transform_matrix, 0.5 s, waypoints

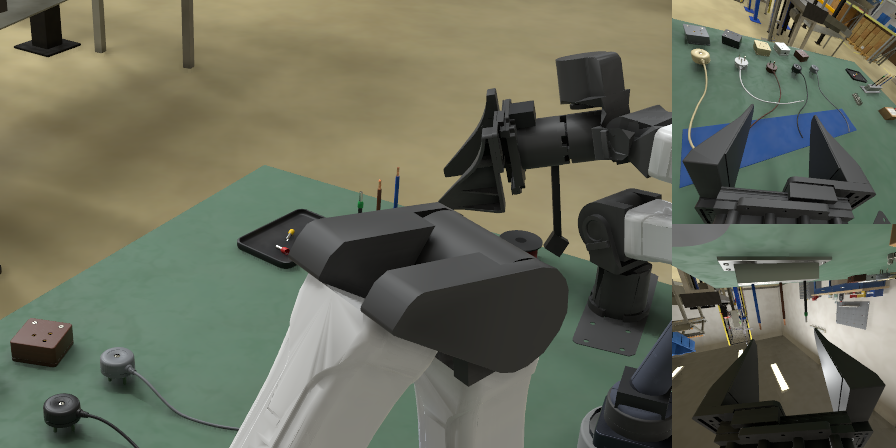R 277 -311 105, 95 19 -26, -22 97 -9, 75. L 315 379 112, 74 -59 -32, -56 -80 19, 75. Camera -34 875 679, 32 -83 -46, -93 -38 4
right matrix: -0.230 -0.224 0.947 0.277 -0.145 0.970 0.194 -0.311 -0.962 -0.093 -0.256 0.105; gripper: 0.075
left matrix: 0.373 -0.564 0.736 0.315 -0.040 -0.803 -0.595 0.379 0.927 0.193 -0.322 0.112; gripper: 0.075

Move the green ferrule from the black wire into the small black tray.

right matrix: -0.311 -0.233 0.921 0.284 -0.160 0.969 0.191 -0.305 -0.937 -0.088 -0.338 0.105; gripper: 0.061
